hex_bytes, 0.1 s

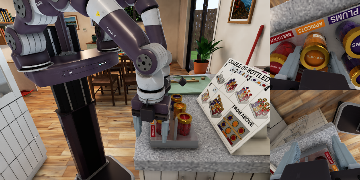R 29 304 332, -1 100 1, -94 -1 34, 68. L 100 366 577, 1 100 -1, 55 0 83, 56. Base. Camera 480, -3 43 90, 100 6 0

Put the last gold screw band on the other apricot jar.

80080080080080080047F7FF8017EA8007FF819465800800800
